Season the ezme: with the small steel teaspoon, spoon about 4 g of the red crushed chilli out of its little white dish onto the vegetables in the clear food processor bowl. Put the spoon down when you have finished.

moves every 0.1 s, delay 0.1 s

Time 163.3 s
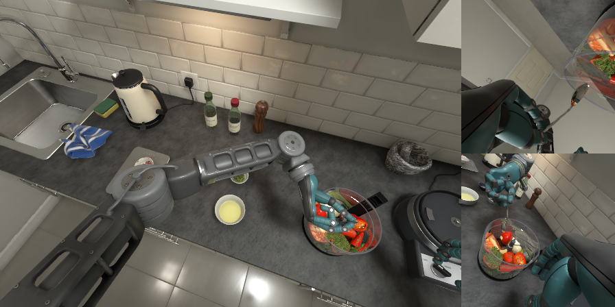C558 R615619250500600500471500596031t515524625i524570626m506570626r490540566e608622158 L570620275586493450543456579000t514461625i523446625m505449625r490457556e457597284 E508558

hold
hold
hold
hold
hold
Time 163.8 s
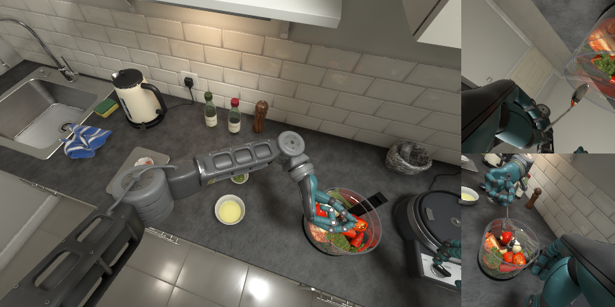C558 R615619250500600500471500596031t515524625i524570626m506570626r490540566e608622158 L570620275586493450543456579000t514461625i523446625m505449625r490457556e457597284 E508558

hold
hold
hold
hold
hold
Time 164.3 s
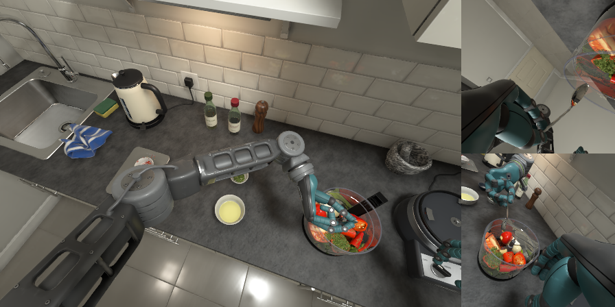C558 R615619250500600500471500596031t515524625i524570626m506570626r490540566e608622158 L570620275586493450543456579000t514461625i523446625m505449625r490457556e457597284 E508558

hold
hold
hold
hold
hold
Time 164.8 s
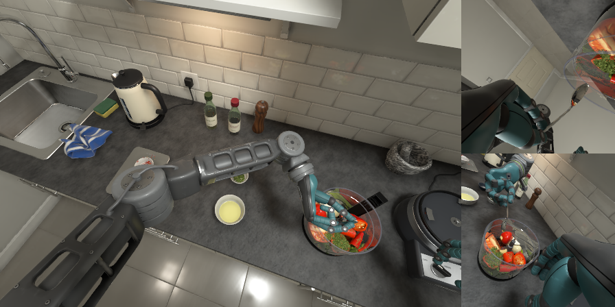C558 R615619250500600500471500596031t515524625i524570626m506570626r490540566e608622158 L570620275586493450543456579000t514461625i523446625m505449625r490457556e457597284 E508558

hold
hold
hold
hold
hold
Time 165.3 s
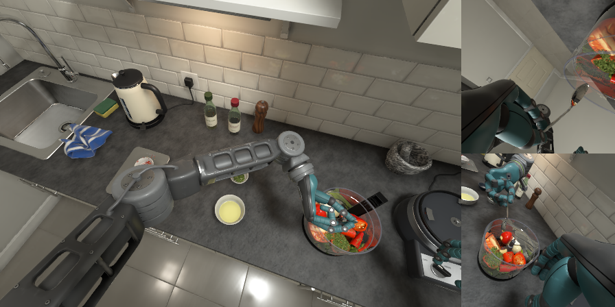C558 R615619250500600500471500596031t515524625i524570626m506570626r490540566e608622158 L570620275586493450543456579000t514461625i523446625m505449625r490457556e457597284 E508558

L498498500502501499500
L494496500504503497500
L488492499507506494500
L482490499510508492500
L476489503513509491500
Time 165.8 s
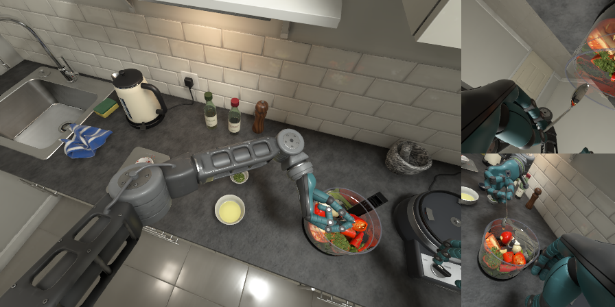C558 R615619250500600500471500596031t515524625i524570626m506570626r490540566e608622158 L566617275582492444544447573000t514461625i523446625m505449625r490457556e454595286 E508558

L470490509515510490500
L465494517516510491500
L461500524516508492500e474485508
L457506533515505495500
L455512541514503497500
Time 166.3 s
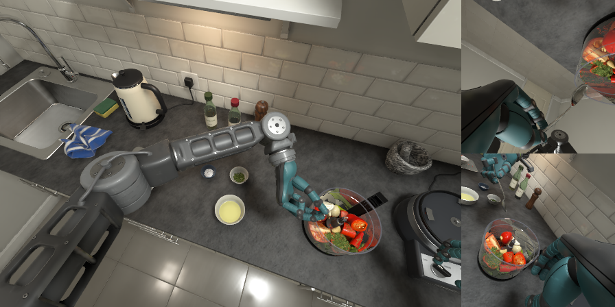C558 R615619250500600500471500596031t515524625i524570626m506570626r490540566e608622158 L548615283572496430543424548000t514461625i523446625m505449625r490457556e441588290 E508558

L454515545514502498500t500488496i500504499
L454516546515502498500
L454516546515502498500
L454516546514502498500e480491500
L454516546514501499500
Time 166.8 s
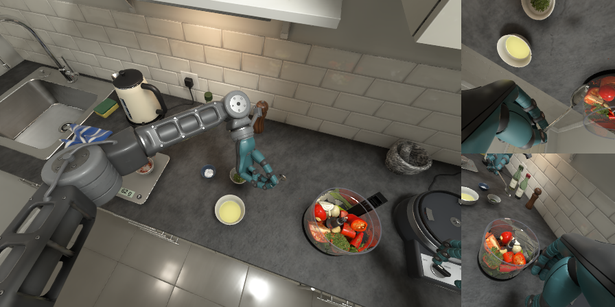C558 R615619250500600500471500596031t515524625i524570626m506570626r490540566e608623157 L524624306569512429540412525000t514460625i524446625m505449625r490457556e429585291 E508558

L454517546515501499500
L454517546515501499500
L454517545514501499500
L453518542514501499500
L454520538515500500500e486497498
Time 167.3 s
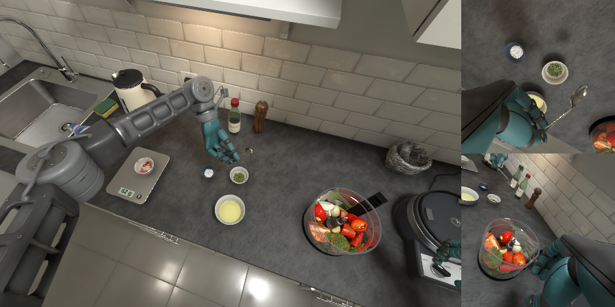C558 R615619250500600500471500596031t515524625i524570626m506570626r490540566e608623158 L500633331568528432538408501000t514460625i524446625m505449625r490457556e422584290 E508558

L453522534515499501500e482496497
L453523531515498502500
L452526527515497503500
L452527524515496503500
L452527522515496504500
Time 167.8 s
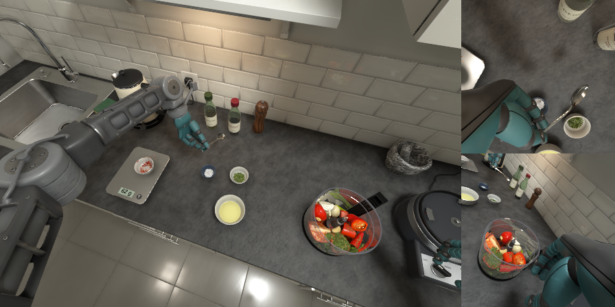C558 R615619250500600500471500596031t515524625i524570626m506570626r490540566e608622158 L478645347569544442540411480000t514460625i524446625m505449625r490457556e414584289 E508558

L454527521515496504500
L459528519514497503500
L465528517512497503500e487505493
L473527514510498503500
L481525511508499503500
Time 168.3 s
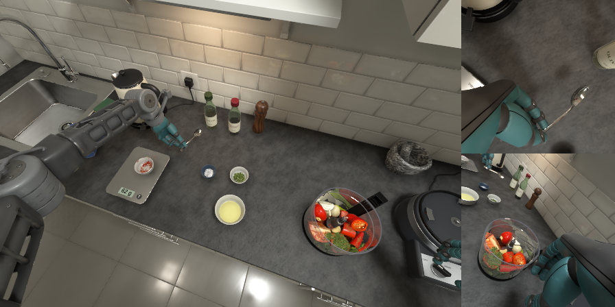C558 R615619250500600500471500596031t515524625i524570626m506570626r490540566e608622158 L454661359569561461547421460000t514460625i524446625m505449625r490457556e403588284 E508558

L488523507506499502500
L494519504504500502500i498505498m500505497
L497513503503500501500
L499508502502500501500
hold
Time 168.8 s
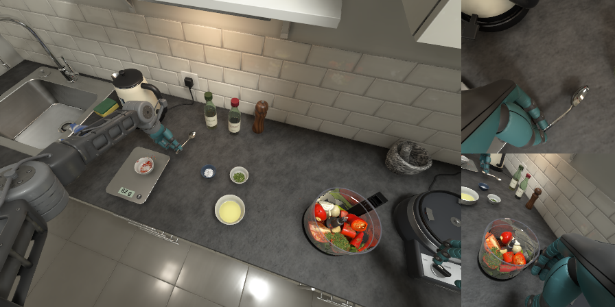C558 R615619250500600500471500596031t515524625i524570626m506570626r490540566e608622158 L449671363567566467549426453000t514460625i523446625m506449625r490457556e404592283 E508558

hold
hold
hold
hold
hold
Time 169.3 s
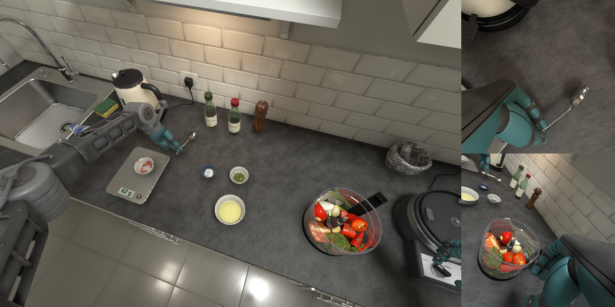C558 R615619250500600500471500596031t515524625i524570626m506570626r490540566e608622158 L449672363567567467550427453000t514460625i523446625m506449625r490457556e404592283 E508558

hold
hold
hold
hold
hold
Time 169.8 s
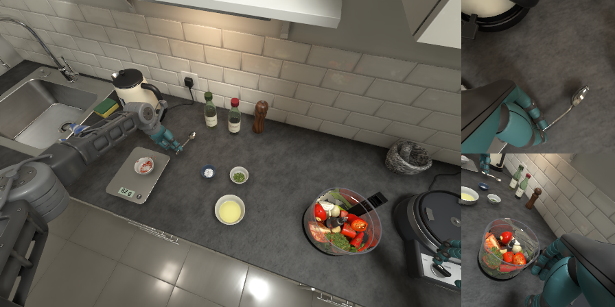C558 R615619250500600500471500596031t515524625i524570626m506570626r490540566e608622158 L449672363567567467550427453000t514460625i523446625m506449625r490457556e404591283 E508558

hold
hold
hold
hold
hold
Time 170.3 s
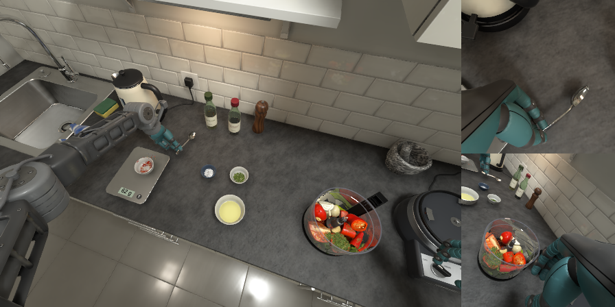C558 R615619250500600500471500596031t515524625i524570626m506570626r490540566e608622158 L449672363567567467550427453000t514460625i523446625m506449625r490457556e404591283 E508558

hold
hold
hold
hold
hold
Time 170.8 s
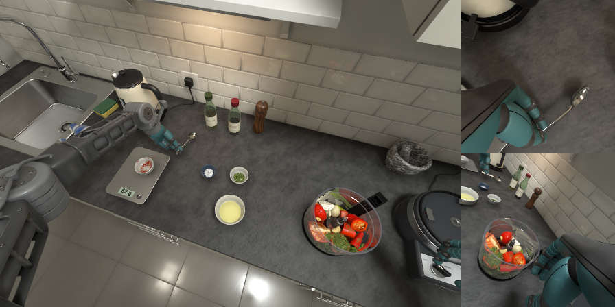C558 R615619250500600500471500596031t515524625i524570626m506570626r490540566e608622158 L449672363567567467550427453000t514460625i523446625m506449625r490457556e404592283 E508558

hold
hold
hold
hold
hold
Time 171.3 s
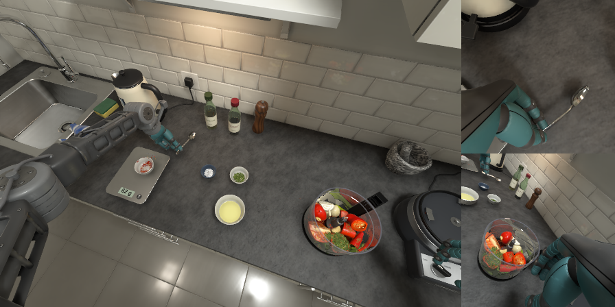C558 R615619250500600500471500596031t515524625i524570626m506570626r490540566e608622158 L449672363567567467550427453000t514460625i523446625m506449625r490457556e404592283 E508558

hold
hold
hold
hold
hold
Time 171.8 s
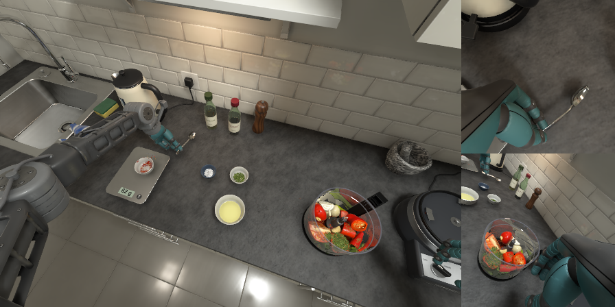C558 R615619250500600500471500596031t515524625i524570626m506570626r490540566e608622158 L449672363567567467550427453000t514460625i523446625m506449625r490457556e404592283 E508558

hold
hold
hold
hold
hold
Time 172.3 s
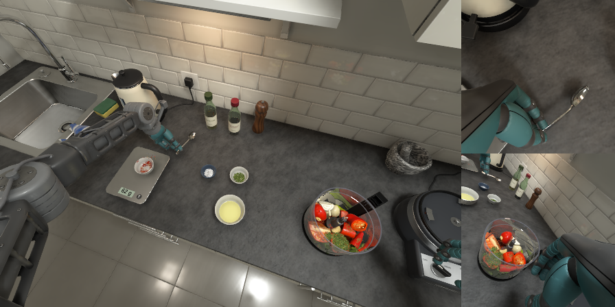C558 R615619250500600500471500596031t515524625i524570626m506570626r490540566e608622158 L449672363567567467550427453000t514460625i523446625m506449625r490457556e404592283 E508558

hold
hold
hold
hold
hold
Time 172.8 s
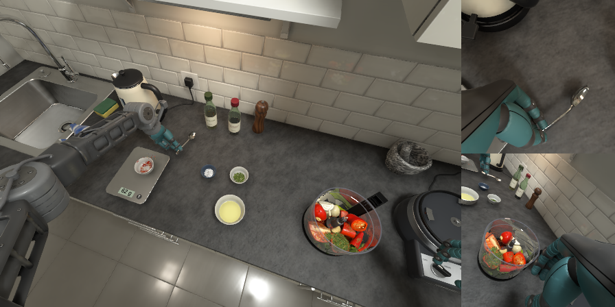C558 R615619250500600500471500596031t515524625i524570626m506570626r490540566e608622158 L449672363567567467550427453000t514460625i523446625m506449625r490457556e404592283 E508558

hold
hold
hold
Lm500504498
hold
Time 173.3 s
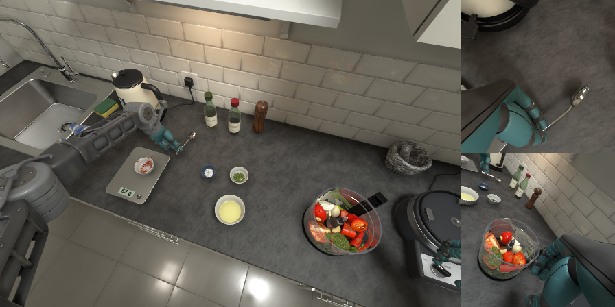C558 R615619250500600500471500596031t515524625i524570626m506570626r490540566e608622158 L449672363567567467550427453000t514460625i523446625m506449625r490457556e404592283 E508558

hold
hold
hold
hold
hold
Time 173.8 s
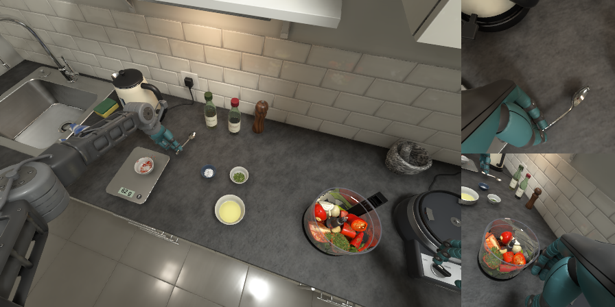C558 R615619250500600500471500596031t515524625i524570626m506570626r490540566e608622158 L449672363567567467550427453000t514460625i523446625m506448625r490457556e404592283 E508558

hold
hold
hold
hold
hold
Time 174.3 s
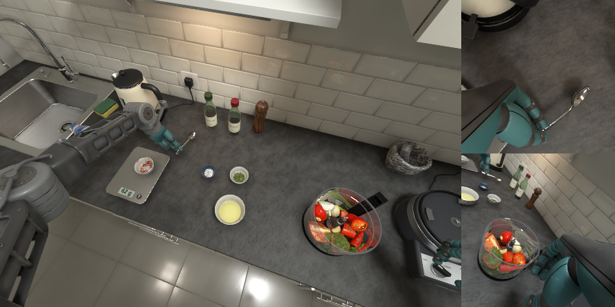C558 R615619250500600500471500596031t515524625i524570626m506570626r490540566e608622158 L449672363567567467550427453000t514460625i523446625m506448625r490457556e404592283 E508558

hold
hold
hold
hold
hold
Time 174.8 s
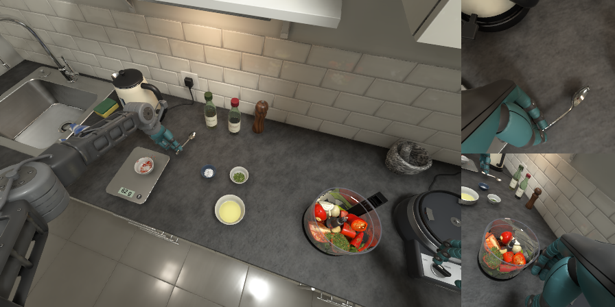C558 R615619250500600500471500596031t515524625i524570626m506570626r490540566e608622158 L449672363567567467550427453000t514460625i523446625m506448625r490457556e404592283 E508558

hold
hold
hold
hold
hold
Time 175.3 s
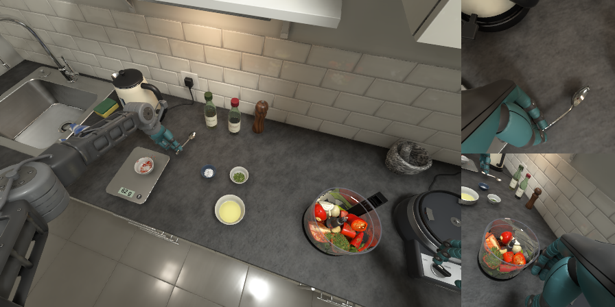C558 R615619250500600500471500596031t515524625i524570626m506570626r490540566e608622158 L449672363567567467550427453000t514460625i523446625m506448625r490457556e404592283 E508558

hold
hold
hold
hold
hold
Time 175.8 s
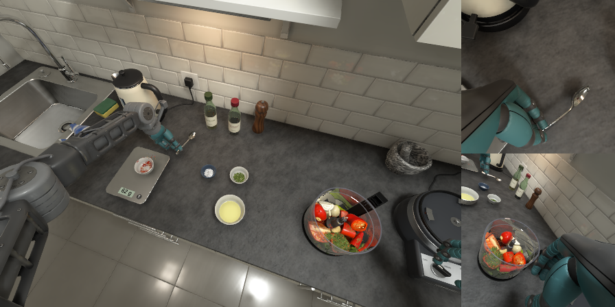C558 R615619250500600500471500596031t515524625i524570626m506570626r490540566e608622158 L449672363567567467550427453000t514460625i523446625m506448625r490457556e404592283 E508558

hold
hold
hold
hold
hold
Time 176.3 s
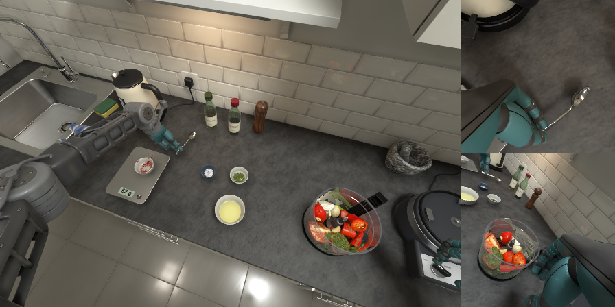C558 R615619250500600500471500596031t515524625i524570626m506570626r490540566e608622158 L449672363567567467550427453000t514460625i523446625m506448625r490457556e404592283 E508558

hold
hold
hold
hold
hold
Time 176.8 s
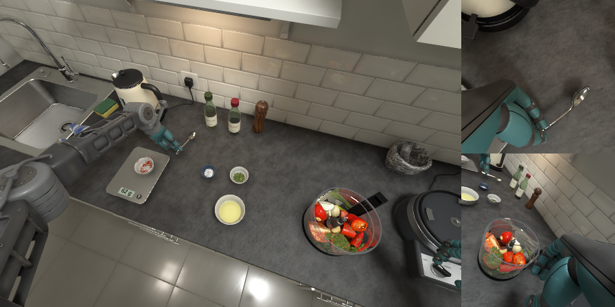C558 R615619250500600500471500596031t515524625i524570626m506570626r490540566e608622158 L449672363567567467550427453000t514460625i523446625m506448625r490457556e404592283 E508558

hold
hold
hold
hold
hold
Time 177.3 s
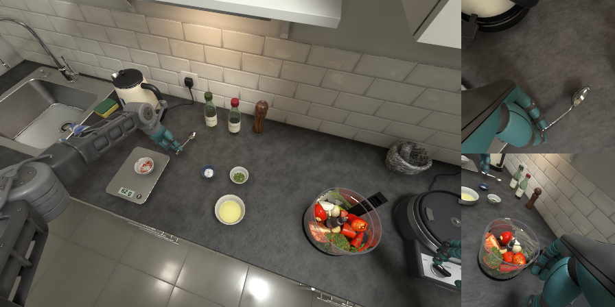C558 R615619250500600500471500596031t515524625i524570626m506570626r490540566e608622158 L449672363567567467550427453000t514460625i523446625m506448625r490457556e404592283 E508558

hold
hold
hold
hold
hold
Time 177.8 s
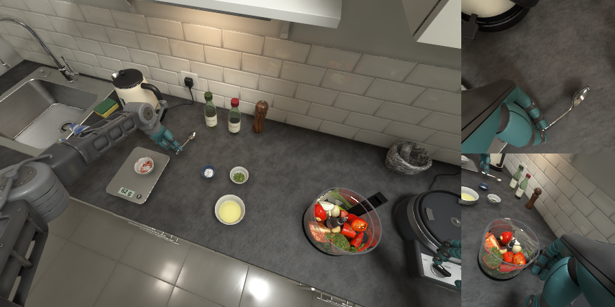C558 R615619250500600500471500596031t515524625i524570626m506570626r490540566e608622158 L449672363567567467550427453000t514460625i523446625m506448625r490457556e404592283 E508558

hold
hold
hold
hold
hold
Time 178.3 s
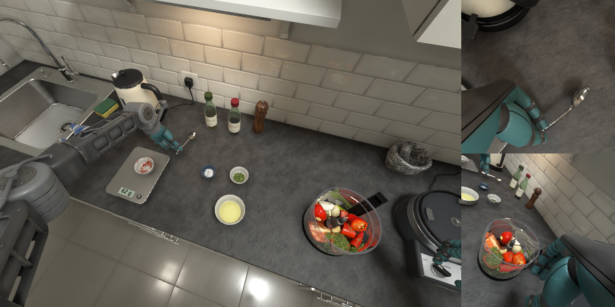C558 R615619250500600500471500596031t515524625i524570626m506570626r490540566e608622158 L449672363567567467550427453000t514460625i523446625m506448625r490457556e404592283 E508558

hold
hold
hold
hold
hold
